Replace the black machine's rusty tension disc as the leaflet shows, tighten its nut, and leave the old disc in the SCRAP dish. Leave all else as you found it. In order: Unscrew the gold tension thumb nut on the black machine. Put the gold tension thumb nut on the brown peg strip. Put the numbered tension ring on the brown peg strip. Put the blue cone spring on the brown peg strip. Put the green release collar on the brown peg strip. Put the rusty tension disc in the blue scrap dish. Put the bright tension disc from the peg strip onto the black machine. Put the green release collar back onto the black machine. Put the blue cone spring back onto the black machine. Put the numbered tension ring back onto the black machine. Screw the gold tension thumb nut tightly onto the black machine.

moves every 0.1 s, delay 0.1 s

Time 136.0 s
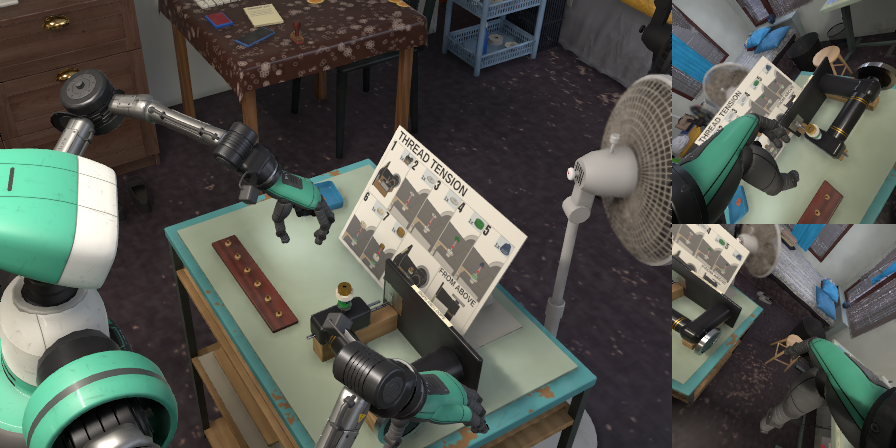C540 R531719403500600500587500550096t515488623i521606624m504606625r487607622l472604602e468727345 L486739522500600500400500491044t515483624i524424626m506424625r490460566l479461560e389695566

done
